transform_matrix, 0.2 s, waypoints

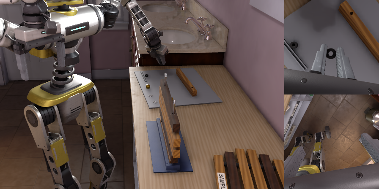R 336 -322 437, 0 0 -100, 0 -100 0, 110. L 102 587 127, 0 50 -87, 100 -1 -1, 19. Base. Camera 1054 -799 778, -55 70 -46, 78 62 1
right matrix: 1.000 0.000 0.000 0.336 0.000 -1.000 0.001 -0.322 0.000 -0.001 -1.000 0.437; gripper: 0.110
left matrix: 0.014 1.000 0.000 0.102 0.867 -0.012 0.497 0.587 0.497 -0.007 -0.868 0.127; gripper: 0.019
base: 0.000 0.000 0.000

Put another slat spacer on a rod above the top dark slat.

left matrix: 0.157 0.984 0.082 0.142 0.853 -0.177 0.491 0.568 0.497 -0.007 -0.868 0.141; gripper: 0.013
